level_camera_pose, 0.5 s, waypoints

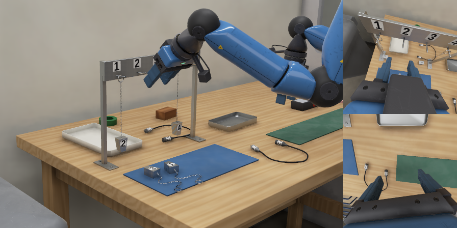R 376 411 1584, -12 99 -3, 52 9 85, 94. L -30 298 1315, -48 71 51, 72 -1 69, 46. Camera 542, 1 29 96, 100 -2 0
R594603646488599497552509585094 L492575579452571551572499569046

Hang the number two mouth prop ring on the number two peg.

L479575569451571552573499569046
